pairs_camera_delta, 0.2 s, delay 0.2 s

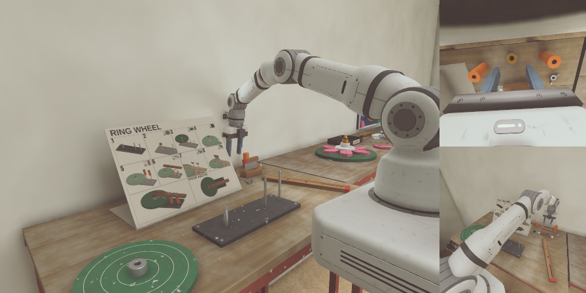R 63 26 1240, -5 96 29, 76 -15 64, 52. Base. Camera 370, -3 -98 -20

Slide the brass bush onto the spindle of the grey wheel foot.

position x=-5 y=+31 z=+10 rotation rx=+0.8 ry=-0.4 rz=+0.3
